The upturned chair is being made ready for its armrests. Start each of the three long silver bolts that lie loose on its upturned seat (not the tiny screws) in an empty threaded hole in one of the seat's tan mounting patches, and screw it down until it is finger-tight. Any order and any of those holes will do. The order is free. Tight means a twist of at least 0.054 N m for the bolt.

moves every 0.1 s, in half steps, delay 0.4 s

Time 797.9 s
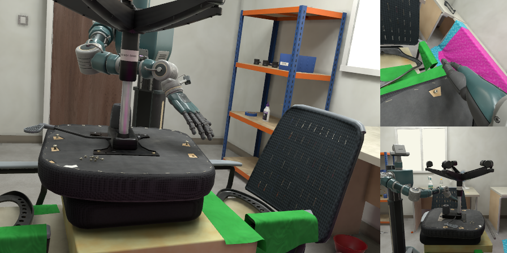C512 R505574563500600500579500439025t561599577i524635606m504643611r483636606l459618590e411525614

Rt487485494i500492498r501496482l505490474
Ri500496499m500499494r500499493l504500492
Rt497497498m500500495r500501495l502500495
Rt498498499l501501496
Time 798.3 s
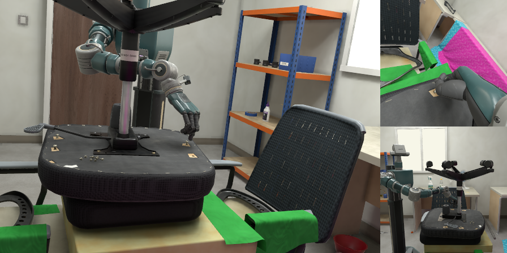C512 R505574563500600500579500439000t531555585i517553626m506545584r489541579l473541578e411525614

hold
Rt499499500
hold
hold
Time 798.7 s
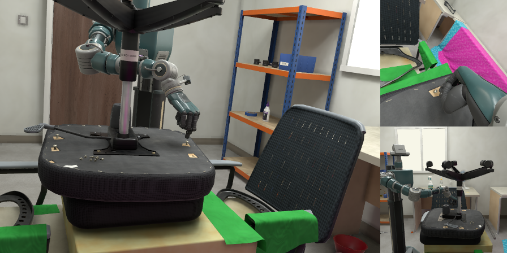C512 R505574563500600500579500439000t522545580i517549625m506544575r490540566l478538561e411525614

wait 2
R498502504493500491500
R498506506486500481500
R494510508483500478500
R495508507483500478500
R498506506489500485500
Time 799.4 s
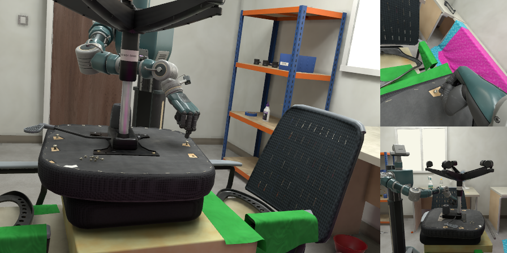C512 R505574563500600500579499439000t521544580i517548625m506544574r490541566l478539560e409526615

hold
hold
hold
hold
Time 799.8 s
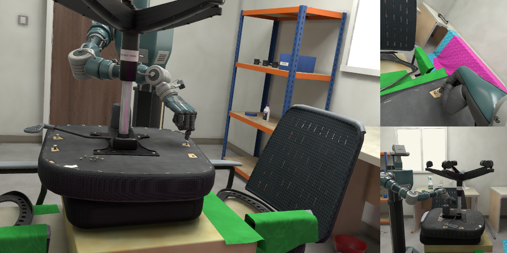C512 R505576563515598488577481439000t521544580i517548625m506544574r490541566l478539560e402533618

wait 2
R499502502
R499508502
R501512503
R501512503
R500514504
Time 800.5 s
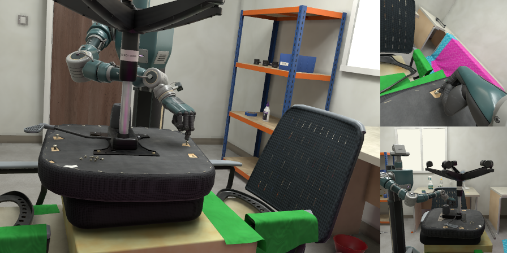C512 R505576563517598488577479440000t521544580i517548625m506544574r490541566l478539560e402533618

R498516504
R498516504
hold
R499516502
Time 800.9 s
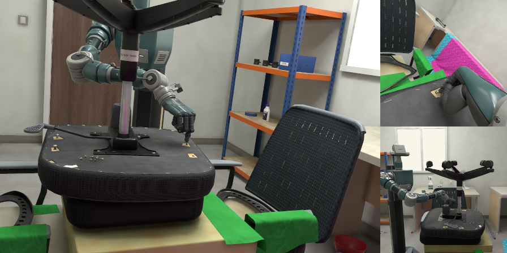C512 R505577563517598487577479440000t521544580i517547624m506544574r490541566l478539560e402534618

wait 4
Ri499502500
hold
Ri500501500
R498514504
R498518504
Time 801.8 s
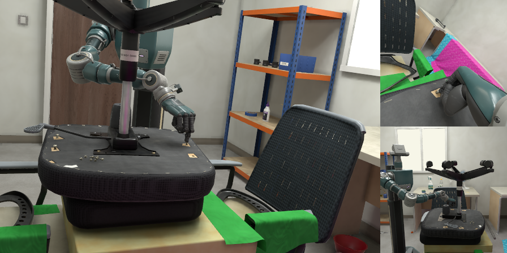C512 R505577563518598487577478440000t521544580i517547624m506544574r490541566l478539560e402534619

R498522504
R498528504
R498530504
R497532503
R496534505
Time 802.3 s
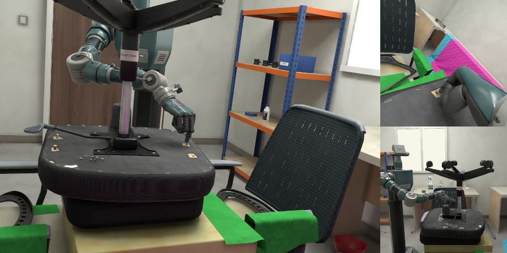C512 R505578563518598487577478440000t521544580i517548624m506544574r490541566l478539560e402534619

R495536507
R495536507
R495536507
R492536508i500499500
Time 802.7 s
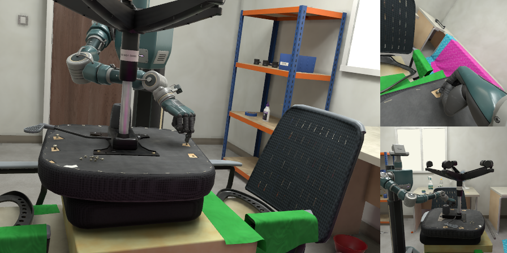C512 R505578563518597486577477440000t521544580i517548624m506544574r490541566l478539560e402535619

hold
Ri501496499
Ri501495498
Ri501494498
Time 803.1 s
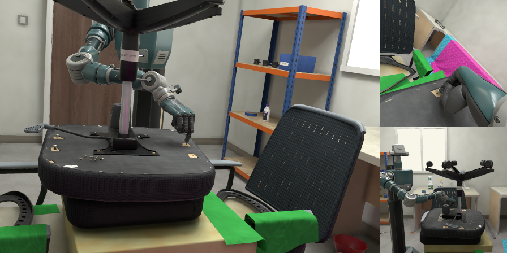C512 R505578564519597486577477440000t521544580i517550625m506544574r490541566l478539560e401535619

Ri501493497
R495536507i501492497
R492536508i502490496
R492536509
R492538509i502488496
R492538509i502487495
R489536511i503485494
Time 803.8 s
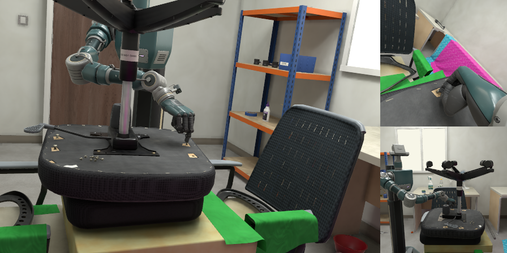C512 R505578564519597486577477440000t521544580i517550625m506544574r490541566l478539560e401535619

Ri503486494
hold
Ri502485494
hold
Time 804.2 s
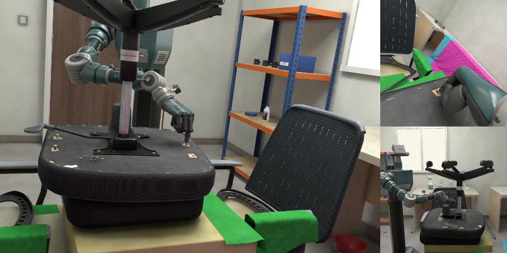C512 R504578564519597486577476440000t521544580i517551626m506544574r490541566l478539560e400536619

Ri500482492
R491538507i503485494
R490542509
R489542515i501484493
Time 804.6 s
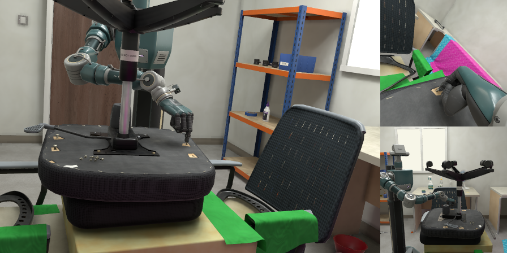C512 R504578564519597486577476440000t521544580i516552626m506544574r490541566l478539560e400536620

R487544514i501483493
hold
R493544517i496483493
R490546518
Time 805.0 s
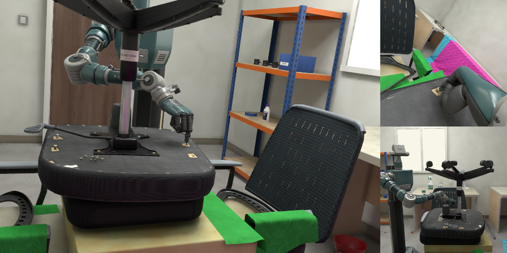C512 R503578564519597485576476440000t521544580i519554627m506544574r490541566l478539560e399536620

R487544514i499480492
R485544509i502482494
hold
hold
